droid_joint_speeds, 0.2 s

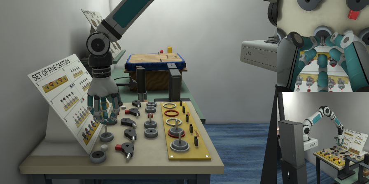R joints 2 55 79 0 47 -28, 690 -23 85, -1 -1 -100, 90 44 -1, 25, tips 0 -21 147, 20 -6 147, 12 17 147, -12 17 146, -19 -6 147. Torso joints 751. Base. Camera 662 682 399, -12 -94 -31, -99 13 -4

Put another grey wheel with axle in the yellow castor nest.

[0.00, 0.07, -0.13, 0.01, 0.06, -0.01, 0.84, 0.000, 0.000, 0.000, 0.000, 0.000, 0.000, 0.000, 0.000, 0.000, 0.000, 0.000, 0.000, 0.000, 0.000, 0.000, 0.000, 0.000, 0.000, 0.00]
